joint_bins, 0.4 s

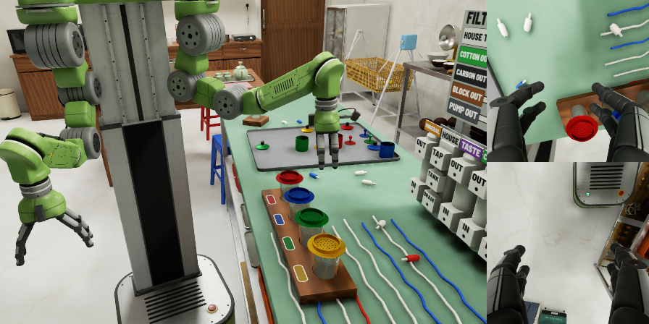R joints 18 -35 59 93 69 -158 -39, 358 -287 58, 0 0 -100, 0 100 0, 126, tips 18 -74 147, 18 74 147, -18 74 147, -18 -74 147. L joints 39 -24 87 55 116 151 -133, 391 452 144, 4 6 -100, 86 -51 1, 73, tips 19 44 146, 18 -45 146, -18 -44 147, -18 44 146. Torso joints 698. Base. Camera 1167 -124 579, -84 34 -42, 39 92 -4

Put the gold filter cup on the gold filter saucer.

128 128 128 128 128 128 128 255 128 128 128 128 128 128 128 128 128 128 128 128 173 140 108 137 139 111 142 146 128 128 128 128 128 128 128 128 128 128 128 128 128 128 128 128
